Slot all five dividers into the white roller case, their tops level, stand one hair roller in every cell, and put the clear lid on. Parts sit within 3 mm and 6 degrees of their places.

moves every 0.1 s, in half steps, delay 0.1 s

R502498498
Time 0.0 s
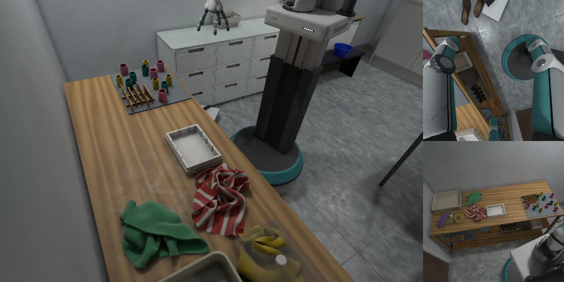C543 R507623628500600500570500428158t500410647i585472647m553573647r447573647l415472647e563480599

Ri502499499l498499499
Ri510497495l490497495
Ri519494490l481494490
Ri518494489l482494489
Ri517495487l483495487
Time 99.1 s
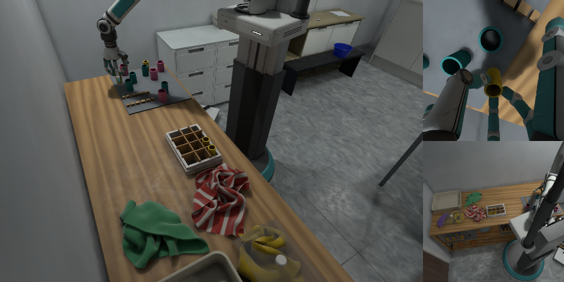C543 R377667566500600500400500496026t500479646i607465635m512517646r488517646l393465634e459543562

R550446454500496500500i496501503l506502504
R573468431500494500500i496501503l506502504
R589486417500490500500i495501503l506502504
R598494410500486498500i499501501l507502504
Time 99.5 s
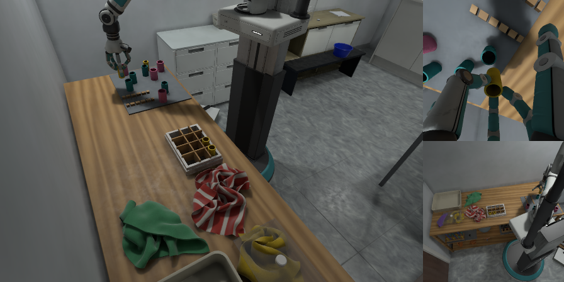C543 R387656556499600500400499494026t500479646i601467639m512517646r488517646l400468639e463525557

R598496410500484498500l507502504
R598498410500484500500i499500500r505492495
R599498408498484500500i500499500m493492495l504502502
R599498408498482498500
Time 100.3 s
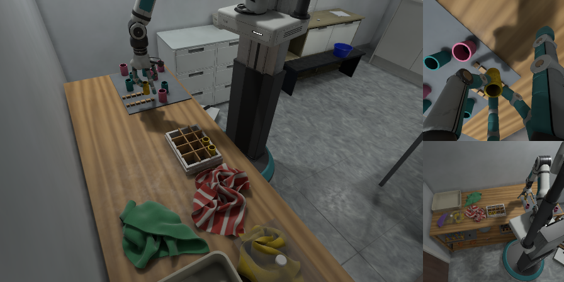C543 R428655517499600501405499470026t500479646i598468641m512517646r488517645l410471645e477504533

R598498410500482498500i499500500
R596498410500482500500
R598498410498482500500i497501502
R598498410498484498500i496501502
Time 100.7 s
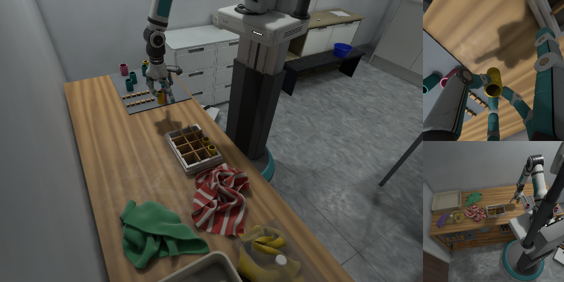C543 R449655497499600501409500458026t500479646i597468641m512517646r487517646l410471645e487500520

R596498410498484498500
R597498408498484500500
R596500410498484500500i497501501
R596500412498486498500
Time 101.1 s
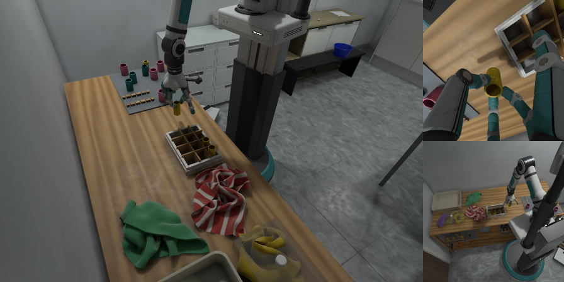C543 R470655477499600500415500447026t500479646i593470643m512517646r487517646l410471645e499499506

R592500415498490498500i496501502
R578502427498494498500
R562508441498496500500
R539518465
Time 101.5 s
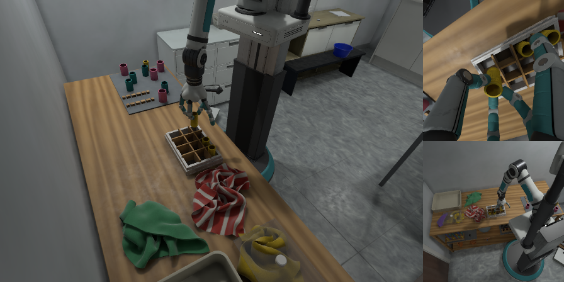C543 R490656458500600500420500440026t500479646i590471645m512517646r487517646l410471645e512501496

R518524484
R504516497
hold
hold
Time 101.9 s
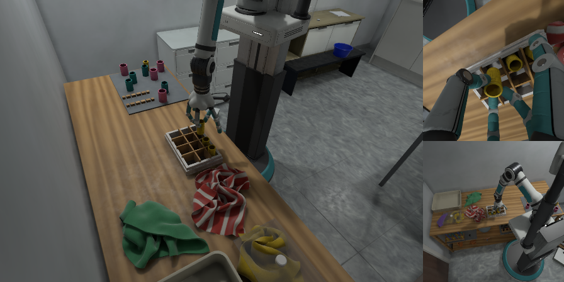C543 R495660453500600500420500440026t500479646i589471645m512517646r487517646l410471645e514504491

hold
R500516502
R498534502
R500548502
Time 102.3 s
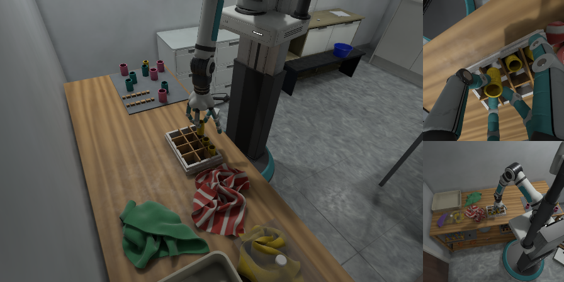C543 R495663453500600500420499440026t500479646i589471645m512517646r487517646l410471645e513507489

R500550502
R500542502
R499528504
R499512504
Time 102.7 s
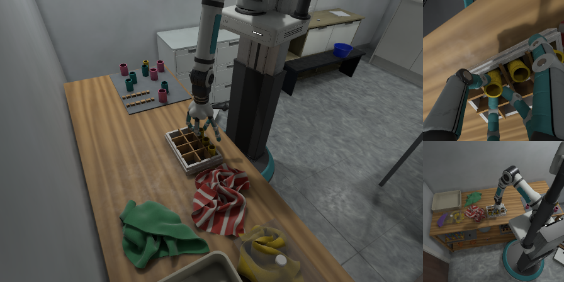C543 R495672453500600500420500440026t500479646i589471645m512517646r487517646l410471645e512514486

hold
R502498502t500510495r507493495
hold
hold
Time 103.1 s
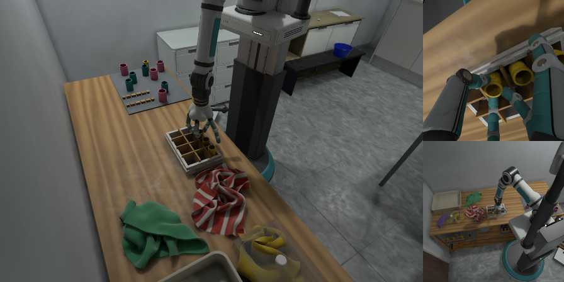C543 R495673453500600500420499440026t500479646i589471645m512517646r488517646l410471645e511515486

hold
R500500502t500505498m496496498r503496498
Rt500501500m499500500r500500501
R500500502t500499500m500501500r500501500
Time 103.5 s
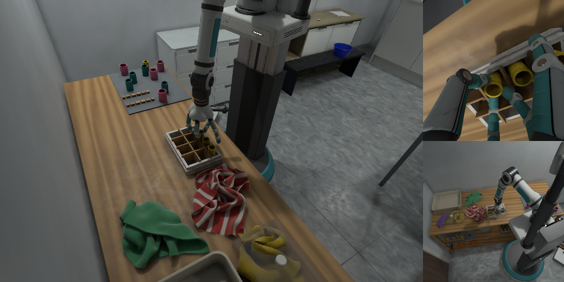C543 R495674453500600500420499440026t500479646i589471645m513517646r488517646l410471645e511516486

R499500504m500501500r500501500
Rt500499499m501501499r500501499
R500498502r499501499
R500496502t500495500i502500499m503504500r497504500l498499499
R500492502t500494500i512496493m503505500r496504500l488496493
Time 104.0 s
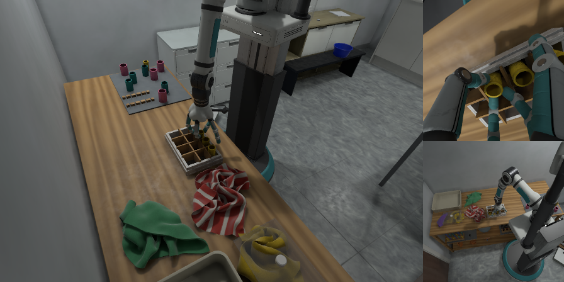C543 R495674453500600500420499440030t500477646i589471645m514519646r487519646l410471645e511516486

R500478502t500495501i513496492m503504501r497504501l485495491
R499464506i513496492l483494488
R491456521i512496491l488496491
R479460540i510497492l492497493
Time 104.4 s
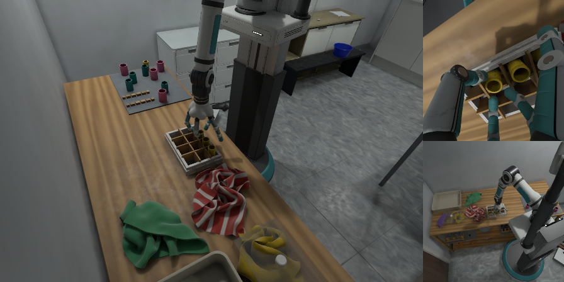C543 R495670453500600500420499440041t500471646i601467638m517523646r483523646l396466637e512512487

R463474568500504498500i508497494
R450488592500506498500l498499498
R439496609500510500500
R437498615502514500500i501500499l499500499
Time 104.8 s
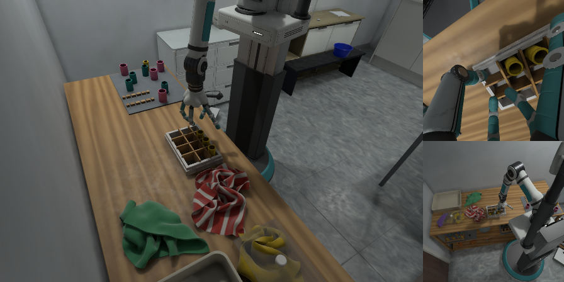C543 R488664466500600499419500441042t500471647i612463630m517523647r483523646l388464630e506505495

R436498617502516500500
R436498619500520502500
R436500621500522502500
R436500619502520500500
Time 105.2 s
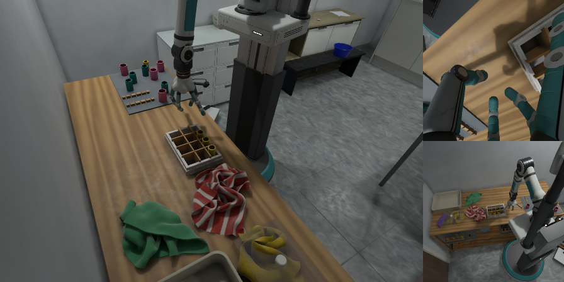C543 R474664491500600499412500452042t500471647i613463629m517523647r483523646l388464629e493503509

R436498619502520500500
R434498619502520500500
R434498619502522502500
R434500619500522502500
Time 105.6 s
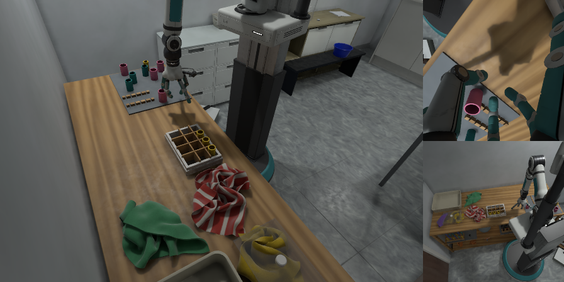C543 R460664516501600500406500466042t500471647i613463629m517523647r483523646l388464629e482502527

R436500619500520500500
R436498619502520500500
R434498619502520500500
R434500619502522500500
